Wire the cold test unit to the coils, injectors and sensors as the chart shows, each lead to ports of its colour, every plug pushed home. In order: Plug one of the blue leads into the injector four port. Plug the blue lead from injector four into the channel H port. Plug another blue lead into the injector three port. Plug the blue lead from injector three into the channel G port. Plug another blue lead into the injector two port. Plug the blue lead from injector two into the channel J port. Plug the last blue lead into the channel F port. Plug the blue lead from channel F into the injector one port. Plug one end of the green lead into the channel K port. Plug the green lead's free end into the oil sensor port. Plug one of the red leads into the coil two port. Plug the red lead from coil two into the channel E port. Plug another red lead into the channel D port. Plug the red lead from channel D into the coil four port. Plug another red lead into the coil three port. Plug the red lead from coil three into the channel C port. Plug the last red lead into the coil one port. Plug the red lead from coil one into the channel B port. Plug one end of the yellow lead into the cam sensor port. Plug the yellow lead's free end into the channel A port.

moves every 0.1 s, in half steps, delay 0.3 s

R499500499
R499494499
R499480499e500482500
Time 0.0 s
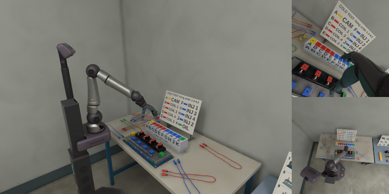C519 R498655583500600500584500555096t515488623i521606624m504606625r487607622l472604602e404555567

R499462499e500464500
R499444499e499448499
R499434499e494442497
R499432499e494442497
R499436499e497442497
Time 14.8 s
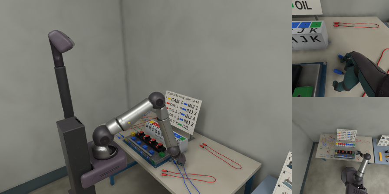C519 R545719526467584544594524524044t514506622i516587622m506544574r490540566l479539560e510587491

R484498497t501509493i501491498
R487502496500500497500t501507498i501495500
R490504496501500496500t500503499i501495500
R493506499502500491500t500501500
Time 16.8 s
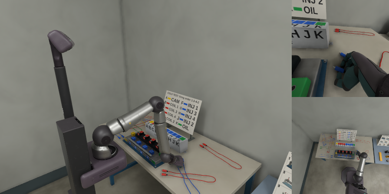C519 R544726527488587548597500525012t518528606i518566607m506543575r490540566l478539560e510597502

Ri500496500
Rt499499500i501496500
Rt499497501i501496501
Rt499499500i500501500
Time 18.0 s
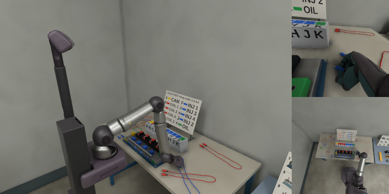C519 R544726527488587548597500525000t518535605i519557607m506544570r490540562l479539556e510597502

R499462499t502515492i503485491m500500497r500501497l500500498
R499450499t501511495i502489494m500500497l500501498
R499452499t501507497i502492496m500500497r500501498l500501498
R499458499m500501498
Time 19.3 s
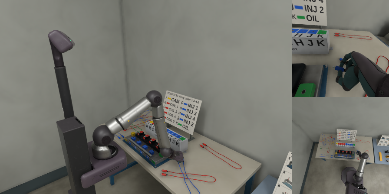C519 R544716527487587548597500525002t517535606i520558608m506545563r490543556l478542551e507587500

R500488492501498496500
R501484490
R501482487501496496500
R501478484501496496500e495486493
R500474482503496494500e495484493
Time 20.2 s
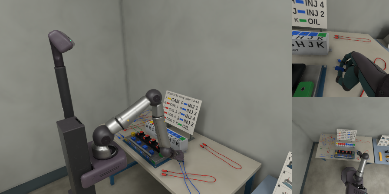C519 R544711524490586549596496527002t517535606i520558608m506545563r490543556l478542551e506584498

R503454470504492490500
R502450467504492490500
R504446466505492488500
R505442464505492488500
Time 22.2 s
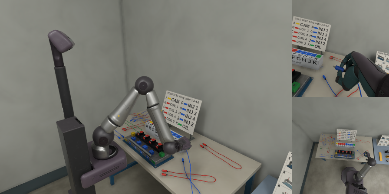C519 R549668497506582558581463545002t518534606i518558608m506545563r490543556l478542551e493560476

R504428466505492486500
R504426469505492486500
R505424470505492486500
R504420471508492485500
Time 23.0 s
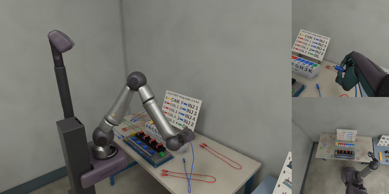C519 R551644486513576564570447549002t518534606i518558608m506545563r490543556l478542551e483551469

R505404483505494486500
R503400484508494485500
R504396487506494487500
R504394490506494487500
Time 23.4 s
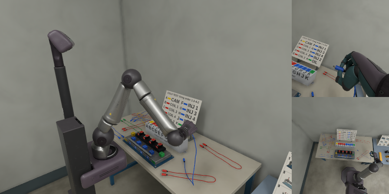C519 R552629483517573566564441549002t518534606i518558608m506545563r490543556l478542551e476547467

R505390491506494487500
R504388493506494487500
R504386496506494487500
R504384496506494487500
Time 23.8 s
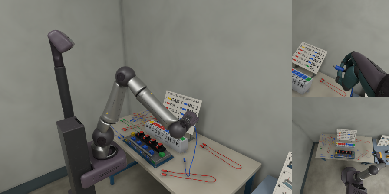C519 R553613481520569569557434549002t518534606i518558608m506545563r490543556l478542551e469544466

R503384497506494487500
R503384497506494487500
R503384497506494487500
R503382497506494487500
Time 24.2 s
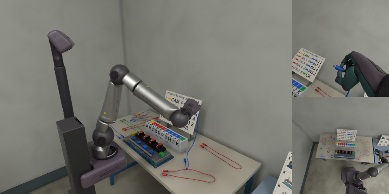C519 R555597480522566572552430549002t518534606i518558608m506545563r490543556l478542551e465542466

R503382497506496487500
R503382497506496487500
R503382497506496487500
R500384497506496487500
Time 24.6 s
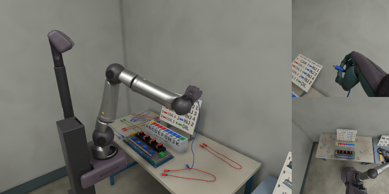C519 R556576480524562575544424548002t518534606i518558608m506545563r490543556l478542551e460541465

R500384497508496485500
R500384497508498485500
R500386497508498485500
R497392497508498485500
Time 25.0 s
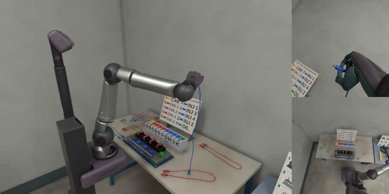C519 R556560480526558577538420547002t518534606i518558608m506545563r490543556l478542551e458540465

R497424497
R497456500
Rt500508496
hold
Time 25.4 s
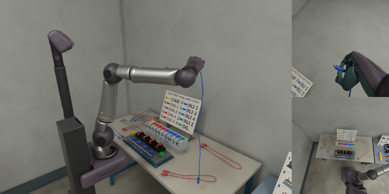C519 R557539479530552580530415544002t519534606i518558608m506545563r490543556l478542551e458541465

R499498499
hold
R497496497
R497474497501500496500
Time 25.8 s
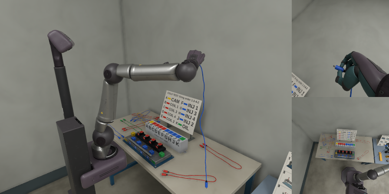C519 R557536479531551580529415543002t518534606i518558608m506545563r490543556l478542551e459541464

R497446497502500491500
R497424497504498490500
R497418497505498488500
R497422500506500490500
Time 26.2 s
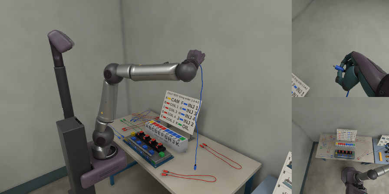C519 R557534479531550581528414543002t518534606i518558608m506545563r490543556l478542551e459541464

R497426500506500490500
R496434499505500491500
R496440499505500491500
R496448499504500493500
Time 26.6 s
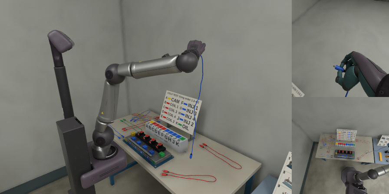C519 R557523479533547582523412541002t518534606i518558608m506545563r490543556l478542551e461541464

R496454499504500493500
R496460499
R496468499503500494500
R496476499
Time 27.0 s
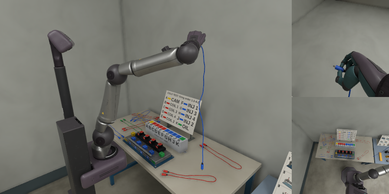C519 R557513479535544583519410539002t518534606i518558608m506545563r490543556l478542551e463542463

R497484500
R497490500
hold
hold
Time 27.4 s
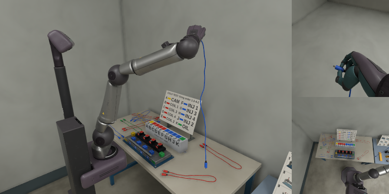C519 R557507479536542583517409538002t518534606i518558608m506545563r490543556l478542551e464542462

hold
hold
hold
R496498499
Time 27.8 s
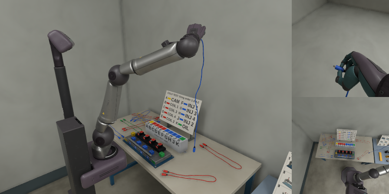C519 R557506479536541584516409538002t518534606i518558608m506545563r490543556l478542551e464542462

hold
R494498500
hold
hold
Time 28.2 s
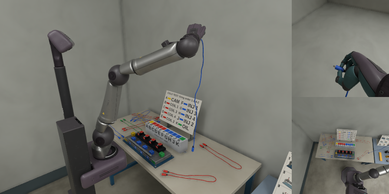C519 R557506479536541584516409538002t518534606i518558608m506545563r490543556l478542551e464542462

hold
hold
hold
hold
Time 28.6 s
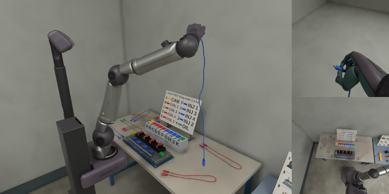C519 R556506479536541584516409538002t518534606i518558608m506545563r490543556l478542551e464542462

hold
hold
hold
hold
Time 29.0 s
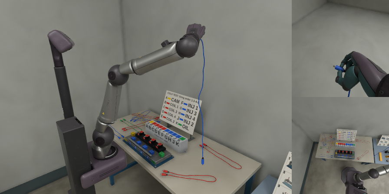C519 R556506479536541584516409538002t518534606i518558608m506545563r490543556l478542551e464542462

hold
Rt499508496
hold
hold
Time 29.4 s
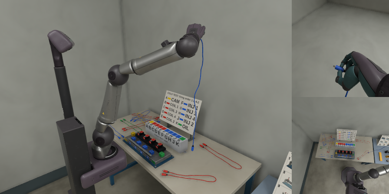C519 R556506479536541584516409538002t518534606i518558608m506545563r490543556l478542551e464542462

hold
hold
hold
hold
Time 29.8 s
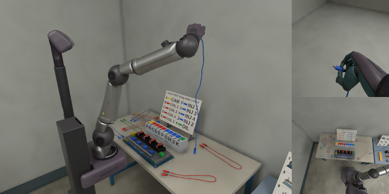C519 R556506479536541584516409538002t517534606i518558608m506545563r490543556l478542551e464542462

hold
hold
hold
hold
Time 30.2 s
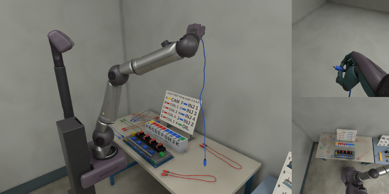C519 R556506479536541584516409538002t517534606i518558608m506545563r490543556l478542551e464542462

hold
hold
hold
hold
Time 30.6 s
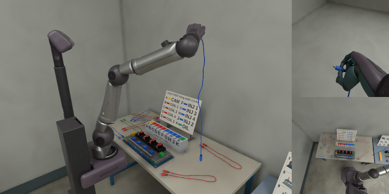C519 R556506479536541584516409538002t517534606i518558608m506545563r490543556l478542551e464542462

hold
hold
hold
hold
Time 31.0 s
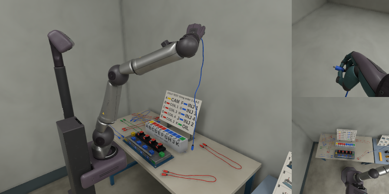C519 R556506479536541584516409538002t516534606i518558608m506545563r490543556l478542551e464542462

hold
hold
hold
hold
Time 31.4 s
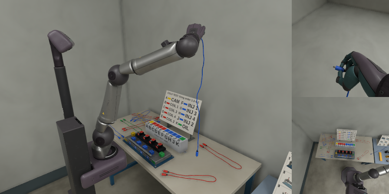C519 R556506479536541584516409538002t516534606i518558608m506545563r490543556l478542551e464542462

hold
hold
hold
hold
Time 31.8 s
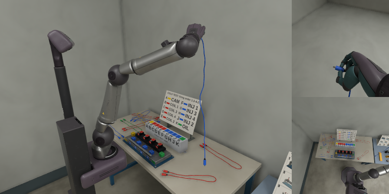C519 R556506479536541584516409538002t516534606i518558608m506545563r490543556l478542551e464542462

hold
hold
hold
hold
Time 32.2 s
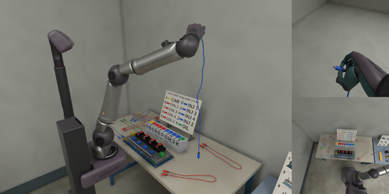C519 R556506479536541584516409538002t516534606i518558608m506545563r490543556l478542551e464542462

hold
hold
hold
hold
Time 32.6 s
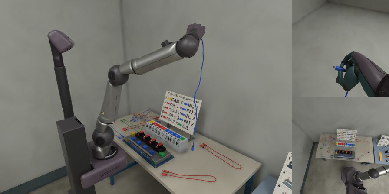C519 R556506479536541584516409538002t516534606i518558608m506545563r490543556l478542551e464542462

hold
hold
Rt502508496
hold
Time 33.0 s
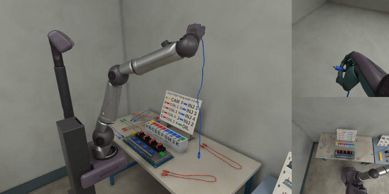C519 R556506479536541584516409538002t516534606i518558608m506545563r490543556l478542551e464542462

hold
hold
hold
hold
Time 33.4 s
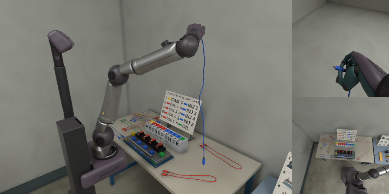C519 R556506479536541584516409538002t517534606i518558608m506545563r490543556l478542551e464542462

hold
hold
hold
hold
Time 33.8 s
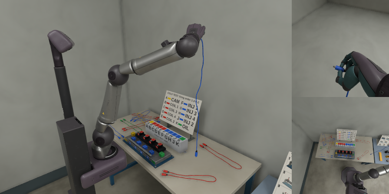C519 R556506479536541584516409538002t517534606i518558608m506545563r490543556l478542551e464542462

hold
hold
R500498500
R501500501
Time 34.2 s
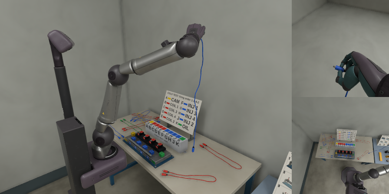C519 R556506479536541584516409538002t518534606i518558608m506545563r490543556l478542551e464542462

R503502503501502501500
R503502505
R505502510502502504500
R509504511502504504500
